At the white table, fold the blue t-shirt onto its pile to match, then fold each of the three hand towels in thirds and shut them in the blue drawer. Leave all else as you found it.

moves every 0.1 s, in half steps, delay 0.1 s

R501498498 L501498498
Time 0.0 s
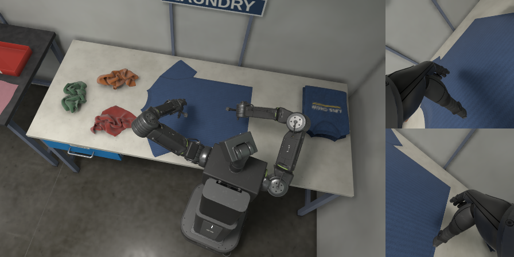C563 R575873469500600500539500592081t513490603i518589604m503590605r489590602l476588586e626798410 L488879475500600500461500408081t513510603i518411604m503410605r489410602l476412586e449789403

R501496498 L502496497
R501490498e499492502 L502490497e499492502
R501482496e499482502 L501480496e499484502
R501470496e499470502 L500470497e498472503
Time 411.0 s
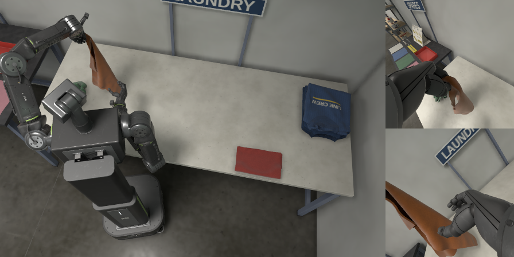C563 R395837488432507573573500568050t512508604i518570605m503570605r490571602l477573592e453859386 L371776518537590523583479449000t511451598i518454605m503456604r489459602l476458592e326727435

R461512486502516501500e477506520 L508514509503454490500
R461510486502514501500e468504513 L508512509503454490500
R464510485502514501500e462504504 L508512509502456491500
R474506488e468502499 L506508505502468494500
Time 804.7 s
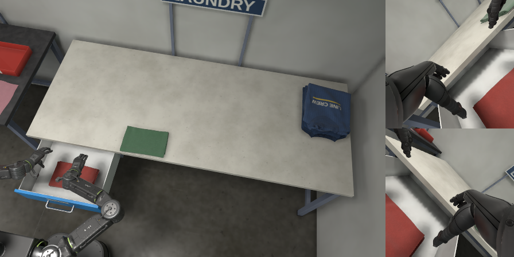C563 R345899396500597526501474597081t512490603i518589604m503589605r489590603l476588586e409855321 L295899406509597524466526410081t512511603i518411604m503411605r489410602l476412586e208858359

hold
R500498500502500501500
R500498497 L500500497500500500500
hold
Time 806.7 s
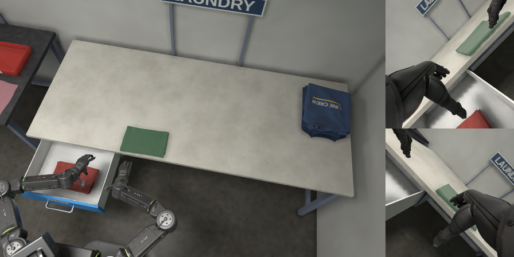C563 R413898384500596528500472596081t512490603i518589604m503589605r489590603l476588586e473855309 L362898394510596526467528410081t512511603i518411604m503411605r489410602l476412586e272858346

B500426501
B500428501
B500431501
B499434501
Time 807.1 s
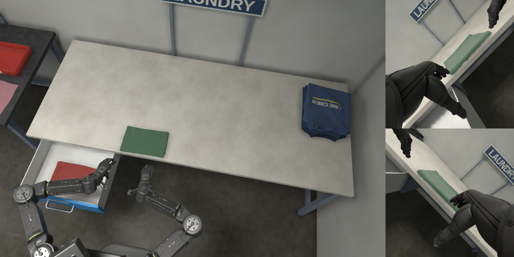C563 R443898379500596528500472596081t512490603i518589604m503589605r489590603l476588586e503855304 L392898388510596526467528410081t512511603i518411604m503411605r489410602l476412586e302858340

B499438501
B500443501
B500449500
B500456500
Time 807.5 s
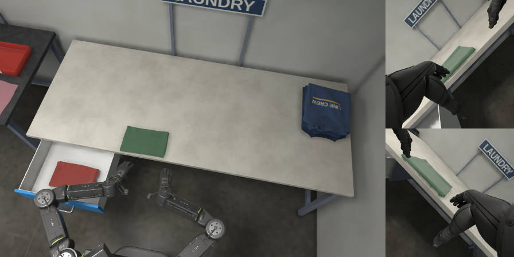C563 R467898374500596528500472596081t512490603i518589604m503589605r489590603l476588586e529855300 L417898383509596526467528410081t512511603i518411604m503411605r489410602l476412586e327858335

B500462501
B500469501
B500477500
B500485500
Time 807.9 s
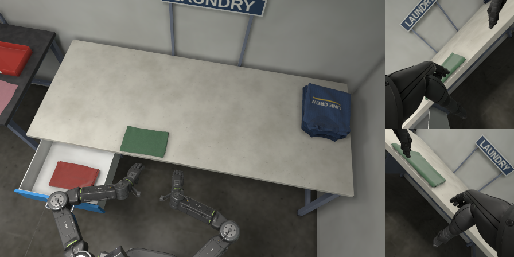C563 R482898372500596528500472596081t512490603i518589604m503589605r489590603l476588586e545855297 L431898381509596526467528410081t512511603i518411604m503411605r490410602l476412586e343858332

hold
hold
hold
hold
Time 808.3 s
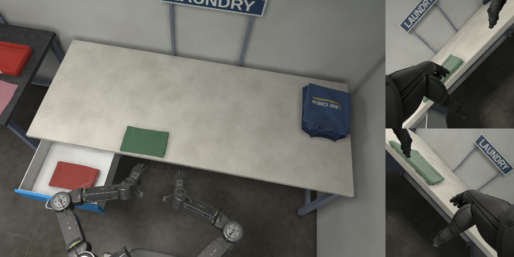C563 R484898371500596528500472596081t512490603i518589604m503589605r489590603l476588586e548855296 L433898380510596526467528410081t512511603i518411604m503411605r490410602l476412586e347858331

hold
R474496521504500501500 L477494520504500498500
R446492542508500499500 L451492543508500496500
R420488560513502500500 L429488562511500496500
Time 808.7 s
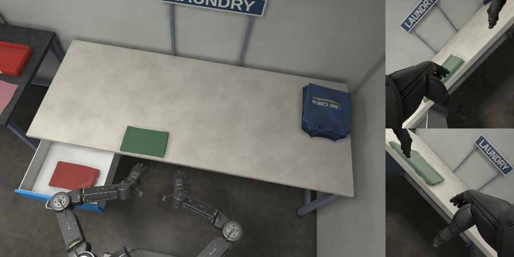C563 R482898373500596529500471596081t512490603i518589604m503589605r489590603l476588586e548855297 L432898382510596527467529410081t512511603i518411604m503411605r490410602l476412586e347858331

R413486567513502500500e421504573 L420488567514502495500
R411488569514502501500e416502569 L419486569514502495500
R411486569516502499500 L421486569514502495500
R411488569516502499500 L421486569514500495500
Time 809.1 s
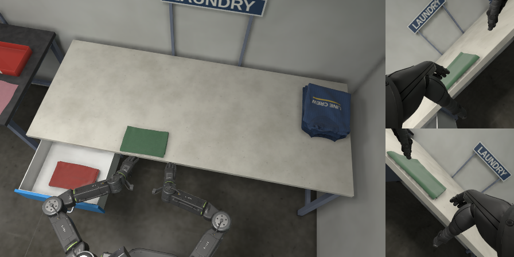C563 R469896384500594535501465594081t512490603i518589604m503589605r489590603l476588586e536855308 L420896393513594533467535412081t512511603i518411604m503411605r490410602l476412586e339858326

R411486569516502499500 L420486570514500495500e472494477
R413488570516500499500 L420486570514500495500
R417488565514500501500 L424486565514500495500
R440490547512500501500 L445490547
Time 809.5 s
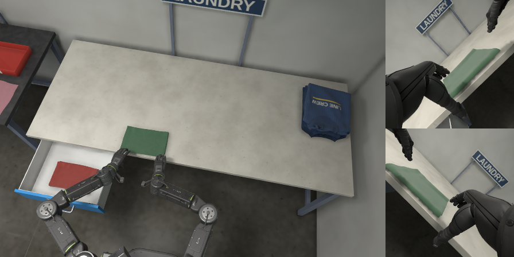C563 R455894395501591542501458591081t512490603i518589604m503589605r489590603l476588586e522857316 L407894404515591539468542415081t512511603i518411604m503411605r490410602l476412586e334858321

hold
hold
hold
L502496497502500501500
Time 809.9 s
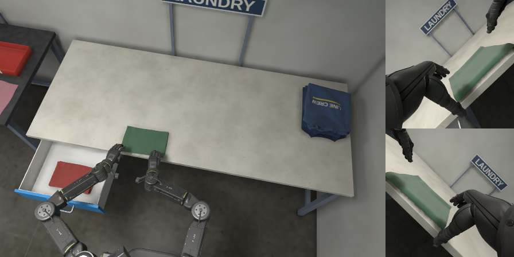C563 R448893400501589545501455589081t512490603i518589604m503589605r489590603l476588586e513858320 L402893409516589542468545416081t512511603i518411604m503411605r490410602l476412586e332858320

hold
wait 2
L504498498
hold
hold
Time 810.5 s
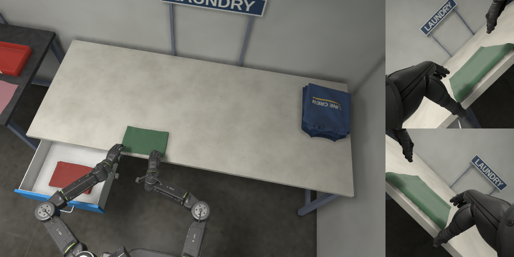C563 R448893400501589545501455589081t512490603i518589604m503589605r489590603l476588586e513858320 L402893409516589542468545417081t512511603i518411604m503411605r490410602l476412586e332858320

hold
R506512512 L503512510
R509526524 L503526522l500501500
R514538535 L504538535
R517542540t501501500r500499500l500499500e482522504 L503542540t500498501i500501501r500501500
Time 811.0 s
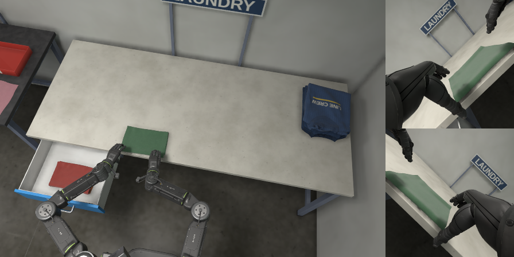C563 R449895402501589545501455589081t512490603i518589604m503589605r489590603l476588586e513859320 L402895410516589542468545417081t512511603i518411604m503411605r490410602l476412586e333858321

R517542540e478518506 L503542540t500499500i499500500
R517542540t500501500 L502542537t500499500i500501500
R517542540i500499500 L504540538i500499500l501501501
R516540539t500499500 L502540537
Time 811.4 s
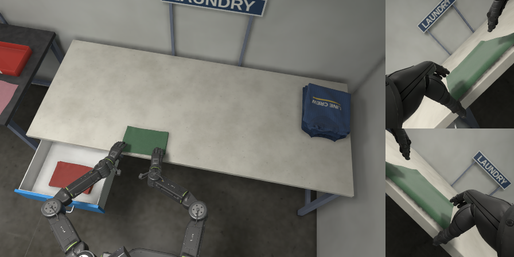C563 R451902409501589545501455589081t513491603i518589604m503589605r489589603l476587586e510862321 L402902417516589542468545417081t512510603i517412605m503411605r490411603l476413586e337861324

R513538530 L504536528
R507532518 L502532517l500499500
R502528507 L502528507
R503526502 L503524502
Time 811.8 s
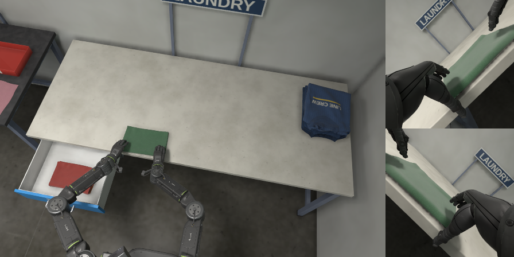C563 R453908414501589545501455589081t513490603i518588604m503589605r489589603l476587586e506866321 L402908423516589542468545417081t512509603i518411604m503411605r490411603l477413586e341864327

R503524502 L503526502
R503526502 L503526502
R502526501 L502526501
R502524501 L502524501
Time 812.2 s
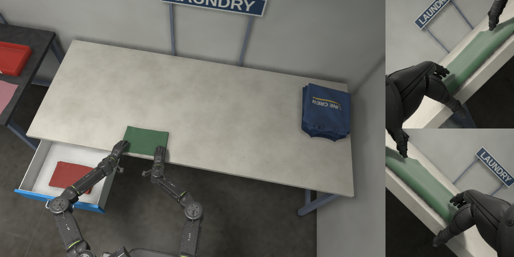C563 R453913415501589545501455589081t513490603i518588604m503589605r489589603l476587586e505869321 L403913423516589542468545417081t512509603i518411604m503411605r490411603l477413586e343867328

R503516500 L502516501
Rm501499500 Lm500501500
R501504498 Li500501500
hold
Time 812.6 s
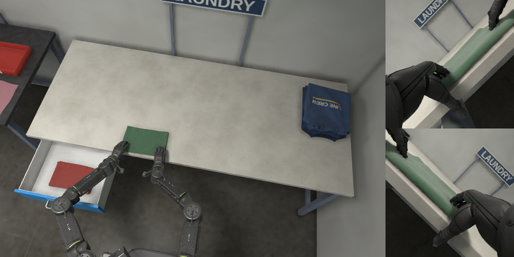C563 R453916416501589545501455589081t513490603i518588604m503590605r489589603l476587586e504871321 L403916424516589543468545417081t512509603i518411604m503411605r490411602l477413586e344869328

hold
Rr500500499
R510502497500500500500 L508500496
R522502494 L522500494i500502501m501501500
R536502492m500498500e529494494 L534500491r500500499e516502509
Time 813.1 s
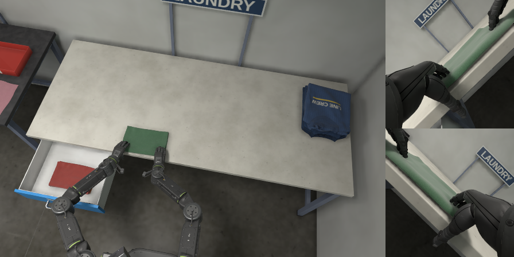C563 R453916416501589546501454589081t513490603i518589604m503590605r490589602l476587586e504871321 L403916424516589543468546417081t512509603i518411604m503411605r490411602l477413586e344870328

R544500491i499498500 L543502489500500500500e518504509
R548500489i499497501r500499501 L547502487
R547500487i499495501 L548502486i500502500
R547502487i499494502m500497501 L547502487m500502500r500500501
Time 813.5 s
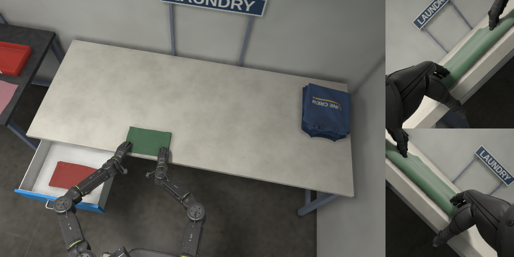C563 R459916415501589546501454589081t513490603i518589604m504589605r490589602l476587586e509870320 L408916423516589543469546417081t512509603i518411604m503411605r490411601l477413586e346870329

R548502489i499493502 L547500487
R547502487500500500500i499493502 L548500489500502500500m500502501
R548502489i499493501 L548502489i500503501
R548502489i499493501 L547502487i500504501m501501501
